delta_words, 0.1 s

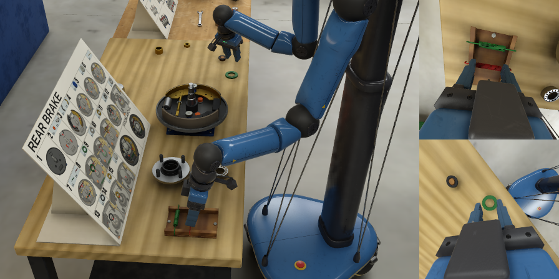R 85 1086 1874, 20 94 28, 82 0 -57, 34. L -61 1132 1059, -21 98 2, 8 0 100, 59. Base. Camera 2038, -1 63 78, 100 1 0

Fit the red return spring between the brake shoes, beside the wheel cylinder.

R right 0 L left 3 up 27 away 20 close 10 B500500500
